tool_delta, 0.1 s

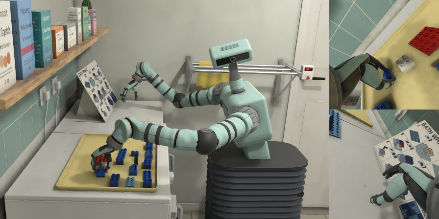R -183 601 2106, 1 100 0, -85 1 -53, 64, tips 13 1 104, 18 78 105, 3 78 105. L -220 651 1288, 0 100 0, 100 0 9, 15, tips 13 -20 104, 14 -58 105, 6 -37 57. Base. Camera 1527, 1 30 95, 100 -4 0

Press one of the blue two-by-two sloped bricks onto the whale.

R500500500500500500501t499500500i500500500m500500500 L500500492500500500485t501486496i501514496m500500499 B500500500
